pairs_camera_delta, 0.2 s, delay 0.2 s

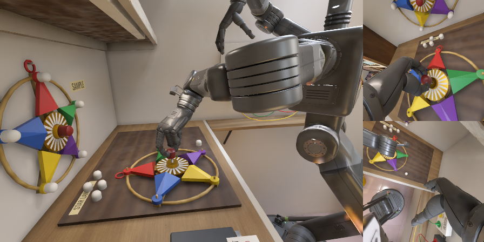R 212 -299 682, 44 87 21, -87 35 35, 96, tips 15 -12 123, 21 106 124, 4 106 125, -13 107 122, -28 104 102. L -35 91 560, 3 95 31, 77 -22 60, 22, tips 15 -28 124, 24 -64 125, 6 -65 125, -10 -43 56, -22 -42 51. Base. Camera 1211, -4 -95 -31

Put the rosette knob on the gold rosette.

R: position x=+0 y=+0 z=+0 | L: position x=+4 y=+4 z=+4 rotation rx=+0.1 ry=+0.2 rz=-0.4 grip=-15 thumb thumb_x=+1 thumb_y=-14 thumb_z=-4 index index_x=-1 index_y=+6 index_z=-2 middle middle_x=+1 middle_y=+7 middle_z=-3 ring ring_x=+0 ring_y=+0 ring_z=+0 little little_x=+1 little_y=+1 little_z=+1 | base forward=+0 left=+0 turn_left=+0.0
